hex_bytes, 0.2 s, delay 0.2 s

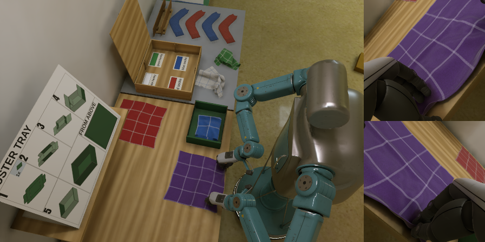R 198 1237 495, 4 100 -1, -98 4 21, 0, tips 15 40 125, 21 49 125, 6 47 126. L 159 1236 315, 10 99 -4, 91 -11 -39, 35, tips 15 -22 124, 21 -72 125, 4 -71 125. Base. Camera 1256, 0 85 52, 100 0 0

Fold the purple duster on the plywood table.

800800800800800800FFF8008008008008008008008008008057FD7FF800800800A2C800800800800800800800800800800800800
